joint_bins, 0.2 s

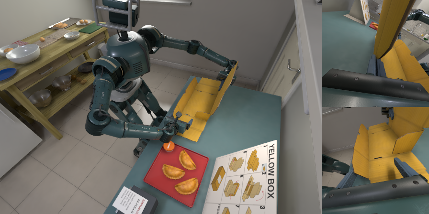R joints 93 59 -122 97 -9 46 -108, 444 -155 40, 1 91 -42, 100 -1 0, 104. L joints 71 31 -82 40 -23 82 -90, 589 145 63, -7 -96 -27, -98 2 19, 2. Torso joints 371. Base. Camera 649 -699 755, -36 58 -73, 89 46 -7

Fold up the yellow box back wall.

125 109 131 107 137 132 127 240 128 128 128 128 128 128 128 3 128 128 128 128
